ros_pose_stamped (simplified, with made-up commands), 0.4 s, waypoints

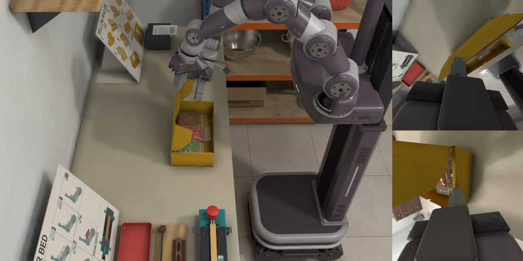R 494 -87 83, 25 58 -77, 14 -81 -57, 0. L 569 83 301, 28 -1 -96, -80 -55 -23, 0. Base. Camera 532 1272 1344, -2 -68 -73, -100 2 0
right_pose: {position: {x: 0.4940, y: -0.0865, z: 0.0828}, orientation: {x: -0.941, y: -0.031, z: -0.141, w: 0.305}}
right_gripper: {position: 0.0000}
left_pose: {position: {x: 0.5685, y: 0.0834, z: 0.3007}, orientation: {x: -0.870, y: 0.471, z: -0.129, w: 0.065}}
left_gripper: {position: 0.0000}
base: {forward: 0.0000, left: 0.0000, turn_left: 0.000}

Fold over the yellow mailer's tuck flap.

right_pose: {position: {x: 0.4933, y: -0.0865, z: 0.0785}, orientation: {x: -0.943, y: -0.032, z: -0.139, w: 0.300}}
left_pose: {position: {x: 0.5184, y: 0.0856, z: 0.2718}, orientation: {x: -0.869, y: 0.475, z: -0.121, w: 0.063}}
left_gripper: {position: 0.0001}
base: {forward: -0.0001, left: 0.0000, turn_left: 0.000}
